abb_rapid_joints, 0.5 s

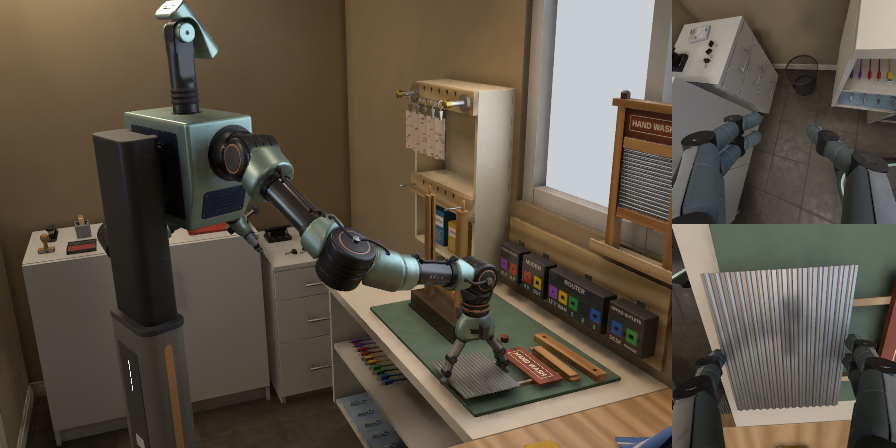R joints -7 60 75 62 -75 9, 374 -613 40, 1 0 -100, 92 -39 1, 126, tips 0 -74 146, 12 73 146, -12 73 146. L joints -24 16 132 0 -72 84, 419 306 113, 59 14 -79, -19 -93 -31, 49, tips 0 33 145, 12 -33 146, -12 -33 146. Torso joints 801. Base. Camera -694 -1391 803, 62 72 -30, 75 -66 -3
T_ROB_R: MoveAbsJ [-6.6,59.6,74.7,62.0,-75.0,9.4], vmax, fine, tool0;
T_ROB_R: g_MoveTo 126.1;
T_ROB_R: Set_thumb [0.0,-73.6,145.7];
T_ROB_R: Set_index [11.5,73.0,146.4];
T_ROB_R: Set_middle [-11.5,73.0,146.4];
T_ROB_L: MoveAbsJ [-24.0,16.2,131.9,-0.1,-71.9,84.4], vmax, fine, tool0;
T_ROB_L: g_MoveTo 48.9;
T_ROB_L: Set_thumb [0.0,33.3,145.0];
T_ROB_L: Set_index [11.5,-32.5,146.2];
T_ROB_L: Set_middle [-11.5,-32.9,146.4];
Set_torso [800.8];
Set_base [0.0,0.0,0.0];

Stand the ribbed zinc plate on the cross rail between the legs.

T_ROB_R: MoveAbsJ [-7.9,61.7,76.4,64.1,-75.0,10.6], vmax, fine, tool0;
T_ROB_R: g_MoveTo 115.0;
T_ROB_R: Set_thumb [0.0,-41.6,151.6];
T_ROB_R: Set_index [11.5,47.9,152.3];
T_ROB_R: Set_middle [-11.5,46.9,152.3];
T_ROB_L: MoveAbsJ [-24.0,16.2,131.9,0.0,-71.9,84.4], vmax, fine, tool0;
T_ROB_L: Set_thumb [0.0,33.5,145.0];
T_ROB_L: Set_index [11.5,-32.6,146.2];
T_ROB_L: Set_middle [-11.5,-32.7,146.3];
